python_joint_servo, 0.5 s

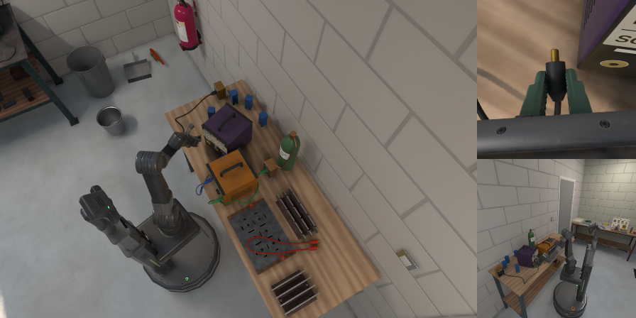R joints -45 21 114 -56 22 74, 473 260 63, 58 13 -80, 31 -95 6, 20. Torso joints 353. Base. Camera 32 -669 1793, 28 35 -90, 75 -66 -2
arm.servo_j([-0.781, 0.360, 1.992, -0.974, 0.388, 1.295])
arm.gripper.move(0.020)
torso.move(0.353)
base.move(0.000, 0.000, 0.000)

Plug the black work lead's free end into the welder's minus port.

arm.servo_j([-0.774, 0.352, 1.996, -0.948, 0.365, 1.232])
arm.gripper.move(0.000)
